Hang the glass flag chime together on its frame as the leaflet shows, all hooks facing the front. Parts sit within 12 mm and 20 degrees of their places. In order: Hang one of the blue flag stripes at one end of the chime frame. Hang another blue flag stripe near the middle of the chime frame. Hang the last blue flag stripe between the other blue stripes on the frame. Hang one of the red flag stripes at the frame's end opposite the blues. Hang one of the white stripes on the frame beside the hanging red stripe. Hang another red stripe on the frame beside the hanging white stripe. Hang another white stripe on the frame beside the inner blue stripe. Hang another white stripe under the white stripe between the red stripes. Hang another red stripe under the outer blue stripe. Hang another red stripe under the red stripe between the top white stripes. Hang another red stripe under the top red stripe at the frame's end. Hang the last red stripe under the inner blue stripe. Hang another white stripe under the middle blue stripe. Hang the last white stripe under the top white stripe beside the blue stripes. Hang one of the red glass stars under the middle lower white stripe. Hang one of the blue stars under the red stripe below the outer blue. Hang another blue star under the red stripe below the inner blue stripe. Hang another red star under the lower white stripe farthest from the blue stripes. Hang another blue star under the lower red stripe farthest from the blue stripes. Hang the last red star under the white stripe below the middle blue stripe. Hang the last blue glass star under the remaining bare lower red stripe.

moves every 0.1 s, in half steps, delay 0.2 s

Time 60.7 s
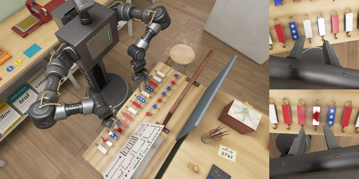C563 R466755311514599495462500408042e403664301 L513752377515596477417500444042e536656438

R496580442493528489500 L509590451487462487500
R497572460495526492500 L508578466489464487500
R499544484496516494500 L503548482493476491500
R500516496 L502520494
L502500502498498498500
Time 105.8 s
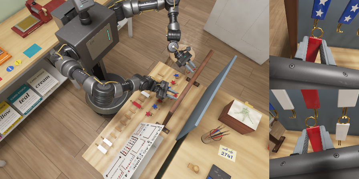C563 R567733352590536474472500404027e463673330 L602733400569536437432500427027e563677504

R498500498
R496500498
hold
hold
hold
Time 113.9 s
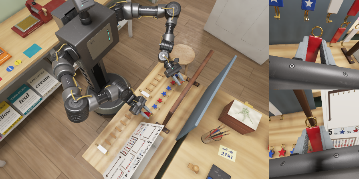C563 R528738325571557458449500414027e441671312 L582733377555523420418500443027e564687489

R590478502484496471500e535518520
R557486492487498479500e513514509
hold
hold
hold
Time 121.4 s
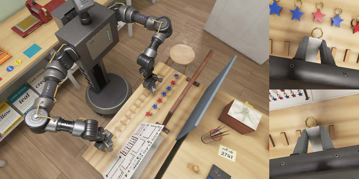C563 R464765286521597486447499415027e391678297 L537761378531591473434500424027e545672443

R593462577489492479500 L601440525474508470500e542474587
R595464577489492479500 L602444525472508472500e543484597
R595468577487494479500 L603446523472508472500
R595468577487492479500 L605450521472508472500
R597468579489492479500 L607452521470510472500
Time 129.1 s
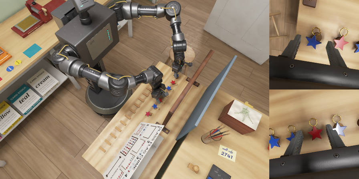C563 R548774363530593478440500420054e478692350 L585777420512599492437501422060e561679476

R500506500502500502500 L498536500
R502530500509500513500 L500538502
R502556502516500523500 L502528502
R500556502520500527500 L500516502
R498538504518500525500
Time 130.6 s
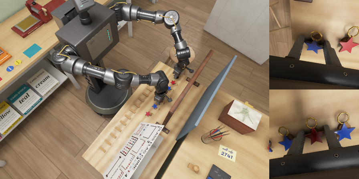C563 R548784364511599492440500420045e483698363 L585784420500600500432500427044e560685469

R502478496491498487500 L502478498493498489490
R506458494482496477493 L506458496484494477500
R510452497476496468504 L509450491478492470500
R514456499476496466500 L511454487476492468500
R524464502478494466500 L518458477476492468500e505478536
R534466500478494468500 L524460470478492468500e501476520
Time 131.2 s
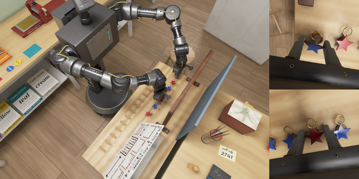C563 R549778363524596482442499419044e479694353 L586778419513599492435502424044e561680477

R542466503478496468500 L527460462478492468500e500486506
R544468505476496466500 L529464460480492467500e498494498
R548468507476496466500 L531464456480492467500
R550472507478494466500 L531466456480492467500
R550472503478494466500 L533472458480492467500
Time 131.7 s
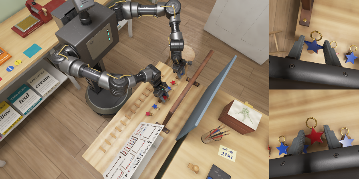C563 R558769364552578466445500416045e479691351 L592768411542587475442506419044e562676481

R548476501478494464500 L531476464482492465500
R544478503478496464500e510504523 L528482470482492465500
R540480501478496464500e511506521 L524484476484492467500
R536482499478494464500 L515492487490494477500
R528484496480494469500 L506494494495498490500
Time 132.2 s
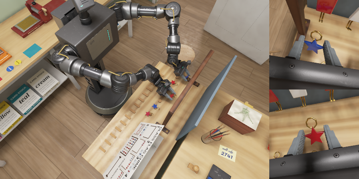C563 R570763365573553457449500414045e481692356 L600762402567567467449509414044e561679476

R514492495487496479500e500514500
R506494498e496510498
Re498504496
hold
hold
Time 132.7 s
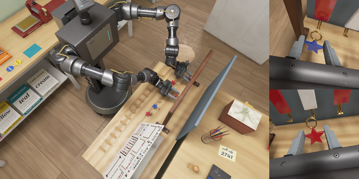C563 R575760364582534454451499413045e481695357 L601761401572561466451509413044e561680476

L502502498506492500500
R500500498500500498500 L506506496508486499500
R513504489497502492500e500518504 L519508485503488490500
R524508478493504483500e501532510 L530508476493494483500
R530514478488502477500e503544520 L532512476485498479500
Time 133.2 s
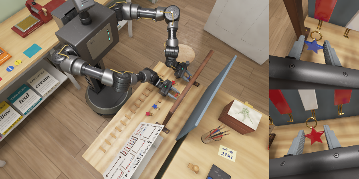C563 R575760364582533454451500413045e481695357 L602762400574562472456512411044e560682470

R523520484486500475500e502546522 L527518482482500477500e504548504
R515518491487500479500e501542518 L517518489485502481500e505542510
R506512496491500485510e501530516 L508514497489500487510
R500504498496500494505e500514506 L502504498494500494506
hold
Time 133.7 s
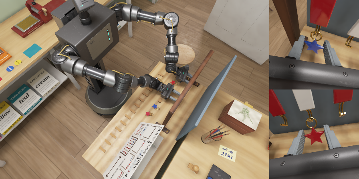C563 R581764360586515451450500413045e481705362 L609765396583546468459510409044e560690469

R498500500
hold
hold
R498500502500498502500 L496498502500502502500
R481502515505490510500e490482465 L477496510503512510500e513490539
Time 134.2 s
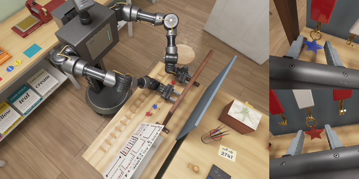C563 R581764360586513450450500413050e481706362 L609766396584544467460509409050e560690469

R462502525511482521500e481462434 L455494517509522519500e516478561
R445500518516478529500 L427492505512526527500e512476551
R434496501516478533505 L409494484514526529504e501470516
R423496477516480535500 L394498463516522533500e494470476
R418496464514482535500 L389500452520518533500
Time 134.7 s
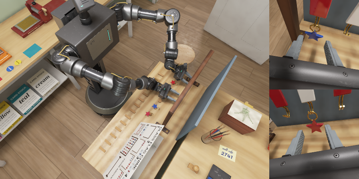C563 R573765363588529462460500408050e476697348 L599765397572556459447507416050e562686477

R415498458513484537500 L387502446522510534500
R411498456513488539500 L388506444522504536500
R411500454513492541500 L389514446522498536500
R411504452513496543500 L395524449522492536500
R411506450513498543500e455450461 L415540458522486534500
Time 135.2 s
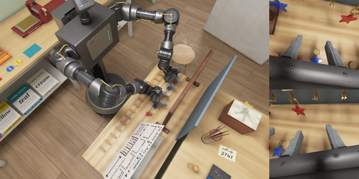C563 R553764354579557477472500404055e463683328 L573766385549579463437503423054e556681460

R411512448511502543500e460458469 L440548472518482529500
R413520448511506541500e466466476 L467538488513486519500
R417530452513510541500
R434540463513514541500
R454544475513516537500
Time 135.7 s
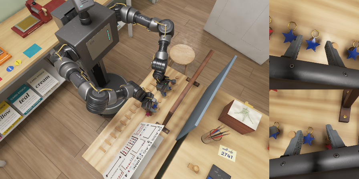C563 R533767342555582484471500404055e454675320 L557774377532593480445501417054e549686445

R477532490508510525500
hold
hold
hold
hold
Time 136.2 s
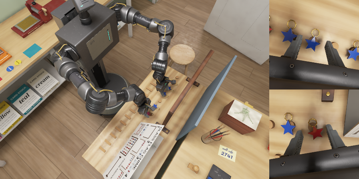C563 R525774338535593487464500407055e455676321 L557774378532593480445501417054e549686445

hold
hold
R502500502
hold
hold
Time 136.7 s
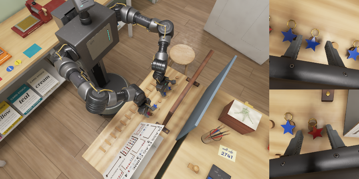C563 R525774338535593486464500407055e455676322 L557774378532593480445501417054e549686445

hold
R496506500507496513500
R494512500514490525500
R492514499520486531500
R492516499520486529500 L500502500500500502500
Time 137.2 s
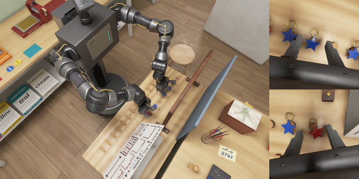C563 R525774338533593488465501407055e456676322 L557774378532593480445501417054e549685445

R498524500515490519500 L502514498503502508500
R502534500505496508500 L502528498509506513500
R504536500 L502538500511508517500
R504530500 L500538500513508517500
L500534502515508521500
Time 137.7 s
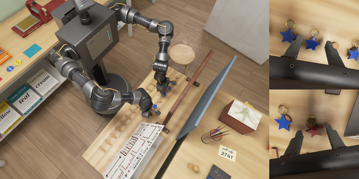C563 R524781338515599502472506404055e461681326 L557778377526595482443500418054e548688444

R500506502 L496526504517510521500
R500500500 L496514504511508515500
hold
hold
R500498500500500500484 L500500500500500500489
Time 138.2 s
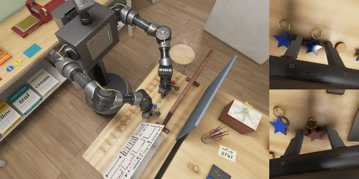C563 R524784338515599502472506404055e461683326 L557784378511599491437500422054e545692440

hold
hold
R500500500
R500496500500500498500 L500496500498500498493
R504478498495502488500 L502478498491502489500
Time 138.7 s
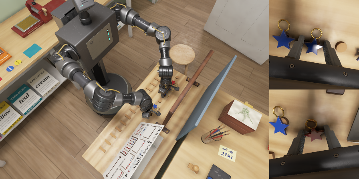C563 R524784338515599502472506404045e461683326 L557784378510599491437500422045e545692440

R508458497490502473490 L506458496482504477500
R518444499486504465500e462462471 L510450495474506470500e533460544
R532444504485504461500 L514456495472508470500
R552448508485502463500 L526462498472508470500
R567454511485502463500 L538466501472508472500
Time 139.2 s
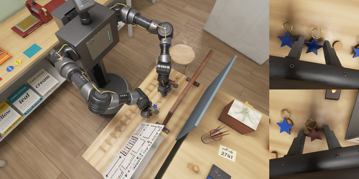C563 R526777337529596496472505404044e456679322 L558778377522596481435500424044e549687446

R577460511486502465500 L544466501472508472500
R579462512487504463500 L546468503472508472500
R580466508485504463500 L548470503470508470500
R578470503485504463500 L550472503470506472500
R570476499485502463500 L550474501470506472500
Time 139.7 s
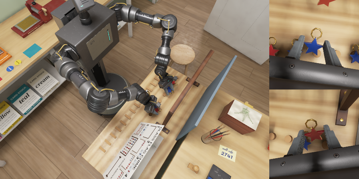C563 R542766340556581485470502405044e457677323 L566769377542581458430500428044e555684458

R555482494484502465500 L550476501470508474500
R530490494490502475500 L544478499470508474500
L538480499470508474500
Re496502498 L532482494470508474500e509542539
Re502494502 L528484494470508474500e506550532
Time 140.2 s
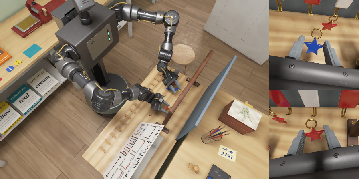C563 R557761340576560475468500405044e461682326 L578763377555557439426499433044e561688472

L518490495479504483500e503544514
hold
hold
hold
hold
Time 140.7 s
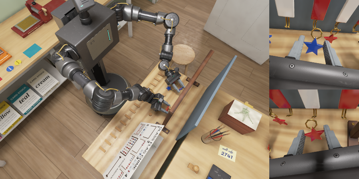C563 R557761340576559474468500405044e461682326 L584760377560534428423500436044e562697479

hold
R517502491499498490500 L515504487495500492500e497528490
R529506480495496480500e493540489 L530510474487500485500e489550483
R534516474492496473500e487564485 L534518470481498481500e484576477
R528522478492498471500e487574487 L526520478477500480500e480582477
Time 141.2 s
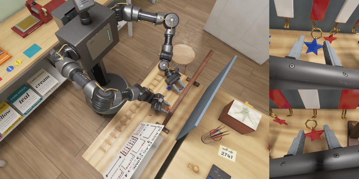C563 R558761340577558475469500405044e461683326 L585760376561533428423500436044e562698478

R517520489494500477500e488564495 L513520489481500483500e481574485
R506512494495500484510e492546495 L506512496487500487510e485554491
R502504500497500492505 L500504500492500493505
hold
L500502500
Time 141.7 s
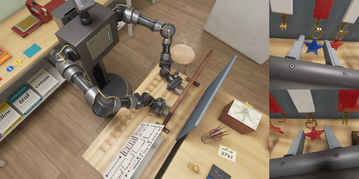C563 R563765335587541473470501405044e458697323 L590764371564513425424502435044e557716474

R498500502500500502500 L498502502504500502500
R479498513503496512500 L483504515513504511500e511490537
R460496523508492525500 L466502530523508520500e522470562
R454498529510490535500 L463504536530512524500
R460502527509494537505 L470504534532510524505
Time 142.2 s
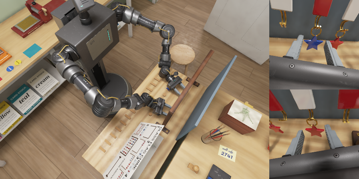C563 R561765336586544475471501404049e457694322 L588766373563519424423502436049e559714479

R464508526509500539500 L480506535534506526500
R462510527511506539500 L481506541536502529500
R458510529511512537500 L485506547536498527500
R456508531512518535500 L486504551534494526500
R456512531510520533500 L488506553534490526500
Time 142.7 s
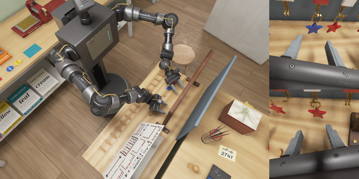C563 R551766343569570481473501404054e459687324 L582767382551551430419501441054e563701488

R458516529510524531500 L490508553534486526500
R462520525512526529500 L492512554532482526500
R468522522512528527500 L492512552530480526500e496460468
R477524514512528523500 L493516548528476526500
R483524509513528521500 L493520540528476526500
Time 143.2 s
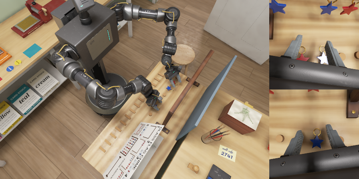C563 R542769349547585478457500410054e465685330 L579768393544574449424500435054e563693486

R490518503509520515500 L492524528524474528500
L495524518522474526500
L495516510515482517500
hold
hold
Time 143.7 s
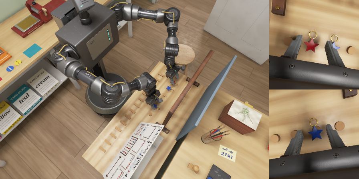C563 R538774351530593478442500419054e470687337 L577774402532592476440500420054e561688475

hold
hold
R502530500509500511500 L500530500509500513500
R502556500518502523500 L500558500518500525500
R500562500522502530500 L500562502522500530500
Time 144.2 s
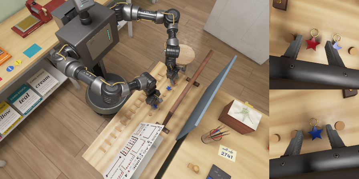C563 R538774352530593478442500419054e470687337 L577774403531593478441500419054e561688475

R500540500520502525500 L500540502518500525500
R498516502513502515500 L498516504511500515500
R496502504 L496502502504500506500
hold
R500500500500500500489 L500500500500500500489
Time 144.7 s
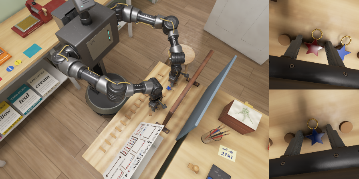C563 R538784352512599492440501420054e475694344 L577784403512599491441500419054e558694465

hold
L500500500
hold
R500496500498500498492 L500496500498500498492
R502478498491496487500 L504478498491502487500
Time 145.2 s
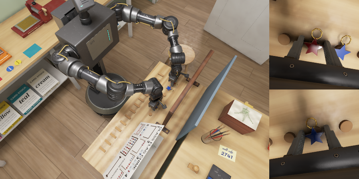C563 R538784352512599492440501420045e475694344 L577784403511599491441500419045e558694465

R506458494482492477500 L506458496484504477500
R507450490476492468504 L507452492476504470504
R507456488476492466500 L507460490474504468500
R510462479478490466500e473474462 L513468487474504468500
R512466469478490466500 L519466483474506468500e509492541
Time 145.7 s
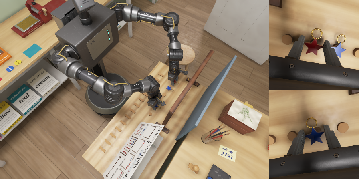C563 R539777351528594481444500417044e470689336 L578777402526595480440500420044e561690474

R513466459480490467500 L521466479474506470500
R511468457480490467500 L524464476474504470500
R511468453480490465500 L526468474474504470500
R513472455480490465500 L528468472474504470500
R515474455480490465500 L530472472474506470500
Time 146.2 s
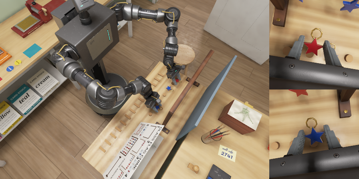C563 R542769342554578470451500413044e462685326 L583769398548578460437500423044e563691482

R515476457480490465500 L528474472472506468500
R515478459483492463500 L524478476472504470500
R514480465485492463500 L521480479472504470500e501522520
R516484471485490463500e475514480 L519482479472506470500
R516484477484490465500 L519484485474506470500
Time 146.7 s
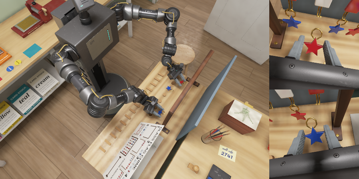C563 R546763333575556465457500410044e453687319 L589763392562556445434500425044e563695488

R509490485490494475500e494520494 L513490493481502481500
hold
L500498498
hold
hold
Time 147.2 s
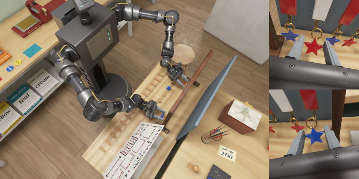C563 R548760328587534465462500407044e450691316 L593761389569534436432500427044e563699488

hold
R519506489495500492500e508524507 L513504487495500492500e495518488
R534510478491502483500e513550513 L526506478487500483500e492546473
R536520476490502475500e519570521 L530514474482498477500e484568467
R527522480490502473500e520574525 L525520480480500477500e480576469
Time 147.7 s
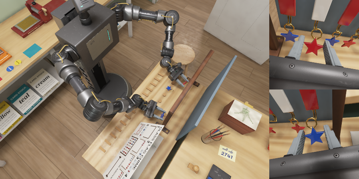C563 R549760327588532464462500407044e450692316 L593760388569533436432500427044e563700488

R515518489490500477500e514564523 L515518489483500481500e482566477
R506510496493500483510e509548517 L506512496489500487510e485550487
R500504500497500492505e503526508 L500504500494500494505
hold
R500502500 L500500500
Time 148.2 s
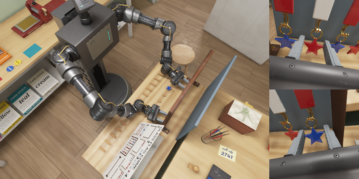C563 R555764323592513462461500408048e454708321 L599764384573512433432501426044e559716481

hold
hold
R496500502502498502500 L498500502502500502500
R479502511505494514500e474484474 L481502515509506511500e509490539
R458502523510490527500e447474454 L464504526519512519500e517472567
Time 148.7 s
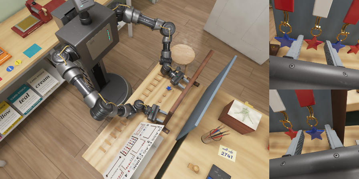C563 R555765323592512462461500408049e454708322 L598764384573512433432501427049e559716481

R440496532514490535500e424474441 L456504527526514526500e519458568
R430488533515492537493e418468442 L457504517530514528505
R420478523515494537500e423452449 L457506507532510528500
R413470512513498539500e439432458 L458508505532508528500
R407466506513502539500e454426473 L454510505532504528500
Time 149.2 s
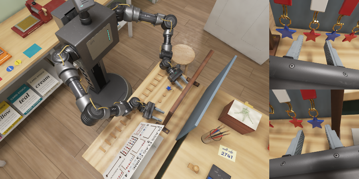C563 R543764329588537470467500405044e438701309 L590766388563536431426501433054e562706493

R404460501513506539500e471416484 L452508505534500528500
R404462495515510539500 L450510505534496528500
R403460487515514539500 L452510503534492528500
R403462483515518537500 L452514503532488528500
R401464483516522535500 L454514501532484528500
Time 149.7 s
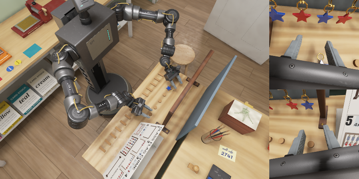C563 R521755330571565474465500406042e430682305 L579767389550566443425500434054e563697484

R399470483516524535500 L458520503530482528500
R401480485516526533500e479436507 L466520502528480528500
R419504486516526531500 L474526504526478528500
R440524492516526527500 L484524503522478528500
R468526494511518519500 L492518503515486517500
